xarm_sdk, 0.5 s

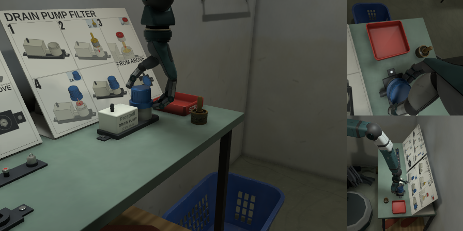R 589 -10 893, 43 43 -80, -56 -57 -60, 65, tips 16 6 125, 22 86 125, 4 87 125. Base. Camera -41 487 1122, 68 -65 -33, -68 -73 2
arm.set_servo_cartesian([589.1, -9.7, 893.3, -143.0, 0.0, -44.9])
arm.set_gripper_position(575)
arm.move_thumb(15.8, 6.1, 124.8)
arm.move_index(22.1, 85.7, 125.3)
arm.move_middle(4.2, 86.5, 125.2)
base.move(0.0, 0.0, 0.0)

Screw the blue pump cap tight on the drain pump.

arm.set_servo_cartesian([594.3, -9.6, 892.9, -143.0, -0.1, -4.8])
arm.set_gripper_position(638)
arm.move_thumb(14.9, 2.1, 124.7)
arm.move_index(21.1, 90.4, 125.3)
arm.move_middle(4.1, 90.5, 125.3)
